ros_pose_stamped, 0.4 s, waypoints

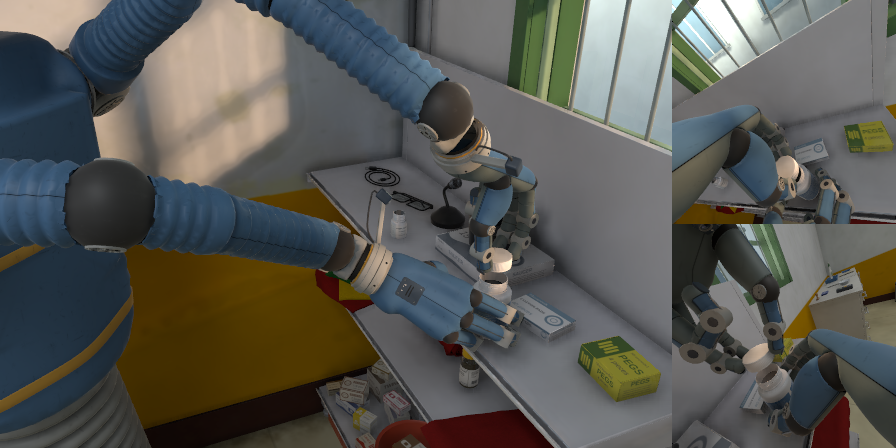R 839 321 52, 47 67 -58, 82 -57 0, 76, tips 27 23 198, 42 124 200, 11 125 199, -19 65 106. L 842 328 168, 1 0 -100, -36 -93 0, 44, tips 27 -38 198, 42 -108 199, 10 -108 199, -18 -68 90. Camera 968 -629 710, -36 81 -46, 92 40 -2
right_pose: {position: {x: 0.8390, y: 0.3208, z: 0.0516}, orientation: {x: -0.787, y: -0.410, z: -0.408, w: 0.213}}
right_gripper: {position: 0.0760}
right_thumb: {thumb_x: 0.0269, thumb_y: 0.0227, thumb_z: 0.1982}
right_index: {index_x: 0.0415, index_y: 0.1243, index_z: 0.1998}
right_middle: {middle_x: 0.0108, middle_y: 0.1249, middle_z: 0.1994}
right_ring: {ring_x: -0.0187, ring_y: 0.0645, ring_z: 0.1063}
left_pose: {position: {x: 0.8415, y: 0.3284, z: 0.1682}, orientation: {x: 0.983, y: -0.182, z: 0.005, w: 0.000}}
left_gripper: {position: 0.0441}
left_thumb: {thumb_x: 0.0270, thumb_y: -0.0380, thumb_z: 0.1976}
left_index: {index_x: 0.0417, index_y: -0.1076, index_z: 0.1994}
left_middle: {middle_x: 0.0102, middle_y: -0.1084, middle_z: 0.1990}
left_ring: {ring_x: -0.0184, ring_y: -0.0683, ring_z: 0.0902}

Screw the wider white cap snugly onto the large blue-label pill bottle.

right_pose: {position: {x: 0.8384, y: 0.3207, z: 0.0514}, orientation: {x: -0.787, y: -0.409, z: -0.409, w: 0.214}}
right_gripper: {position: 0.0620}
right_thumb: {thumb_x: 0.0268, thumb_y: 0.0297, thumb_z: 0.1983}
right_index: {index_x: 0.0415, index_y: 0.1160, index_z: 0.1998}
right_middle: {middle_x: 0.0114, middle_y: 0.1165, middle_z: 0.1993}
right_ring: {ring_x: -0.0188, ring_y: 0.0644, ring_z: 0.1061}
left_pose: {position: {x: 0.8398, y: 0.3295, z: 0.1668}, orientation: {x: 0.984, y: -0.177, z: -0.002, w: 0.000}}
left_gripper: {position: 0.0293}
left_thumb: {thumb_x: 0.0280, thumb_y: -0.0690, thumb_z: 0.1896}
left_index: {index_x: 0.0397, index_y: -0.0924, index_z: 0.1956}
left_middle: {middle_x: 0.0102, middle_y: -0.0944, middle_z: 0.1940}
left_ring: {ring_x: -0.0184, ring_y: -0.0683, ring_z: 0.0901}
